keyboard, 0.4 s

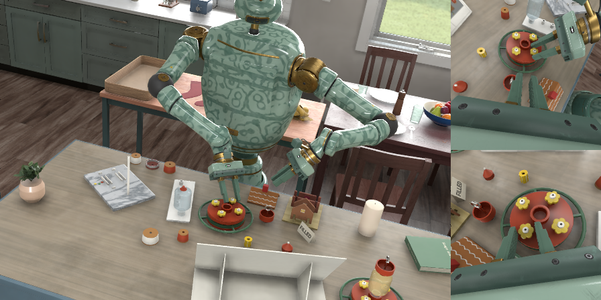R 130 986 1406, 27 68 -68, -92 -2 -39, 32. L 264 896 1400, -70 71 -11, -15 1 99, 13. Base. Camera 1855, 5 50 87, 99 -11 0

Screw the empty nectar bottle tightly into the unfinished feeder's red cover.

R> a1 r29 w5 q2 L> a31 r5 s6 i4 q6 l4 z62
